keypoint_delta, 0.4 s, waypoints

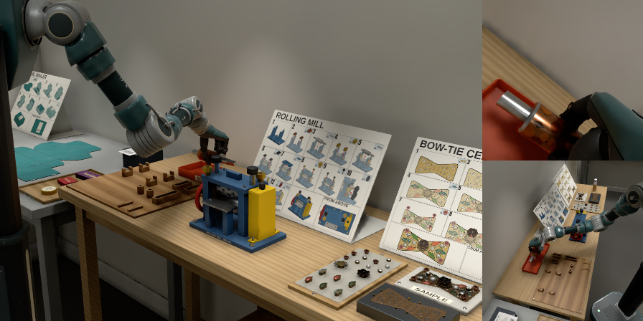R -91 583 1895, 3 100 2, 70 -3 71, 25, tips 15 26 124, 24 66 125, 6 65 125, -11 43 56, -22 42 51. Base. Camera 648, 0 29 96, 100 0 0

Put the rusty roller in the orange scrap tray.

R503536505511500512490500490t499520494i499490497m499491496r500500500l501500500 B500500500
